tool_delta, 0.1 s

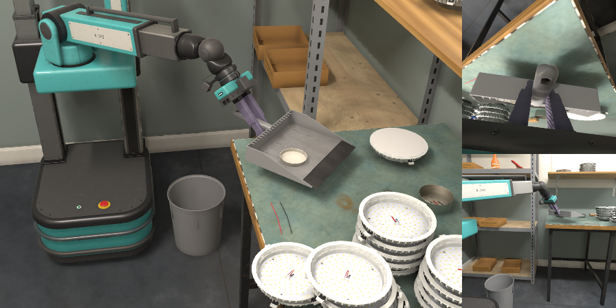R 102 833 1341, 56 73 -40, 57 0 82, 22. Camera 1679, 1 57 82, 100 -1 0

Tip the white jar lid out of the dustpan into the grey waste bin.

R500500500500499500478
